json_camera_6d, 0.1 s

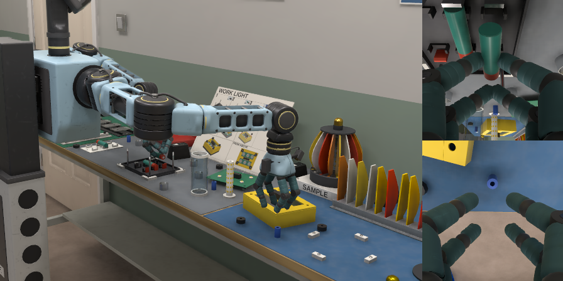R 161 157 1382, -2 97 26, 67 21 -71, 26, tips 19 -21 131, 19 21 131, -19 21 131, -19 -21 131. L -174 40 1920, 25 96 -7, 76 -15 63, 10, tips 19 11 130, 19 -15 130, -19 -5 127, -19 5 128. Base. Camera 604, 2 -97 -26
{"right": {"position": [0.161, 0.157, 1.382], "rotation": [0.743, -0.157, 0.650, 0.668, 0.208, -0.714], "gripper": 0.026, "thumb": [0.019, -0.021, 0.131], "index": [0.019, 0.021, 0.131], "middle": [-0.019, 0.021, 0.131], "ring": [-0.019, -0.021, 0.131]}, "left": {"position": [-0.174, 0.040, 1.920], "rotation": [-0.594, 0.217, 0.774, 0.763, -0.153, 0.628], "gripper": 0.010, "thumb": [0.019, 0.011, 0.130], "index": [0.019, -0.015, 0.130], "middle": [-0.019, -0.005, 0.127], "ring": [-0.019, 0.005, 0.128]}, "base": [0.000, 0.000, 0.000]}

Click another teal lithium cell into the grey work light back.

{"right": {"position": [0.161, 0.157, 1.382], "rotation": [0.743, -0.156, 0.650, 0.668, 0.207, -0.714], "gripper": 0.026, "thumb": [0.019, -0.021, 0.131], "index": [0.019, 0.021, 0.131], "middle": [-0.019, 0.021, 0.131], "ring": [-0.019, -0.021, 0.131]}, "left": {"position": [-0.174, 0.042, 1.923], "rotation": [-0.610, 0.212, 0.764, 0.761, -0.113, 0.639], "gripper": 0.000, "thumb": [0.019, -0.017, 0.113], "index": [0.019, 0.027, 0.100], "middle": [-0.019, 0.027, 0.102], "ring": [-0.019, -0.028, 0.100]}, "base": [0.000, 0.000, 0.000]}
